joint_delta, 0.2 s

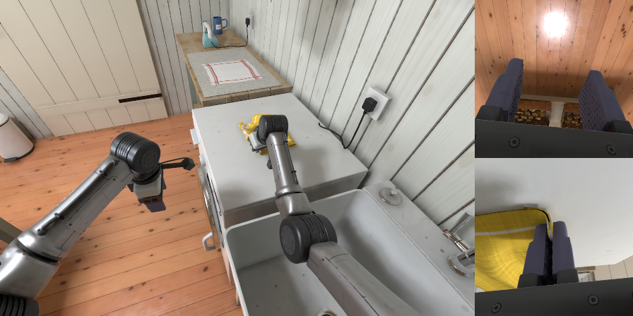R joints 55 4 16 56 -5 -83 165, 750 -356 883, 47 -2 -88, 2 100 -1, 4. L joints 78 10 -71 68 71 -99 -49, 626 24 949, 3 -1 -100, -97 22 -4, 57. Torso joints 285. Base. Head -25 45. Camera 234 -34 1436, 64 -29 -71, -42 -91 0

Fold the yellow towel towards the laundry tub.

R439455521640502458424496 L500501500501500500500500 B500500500 E500500
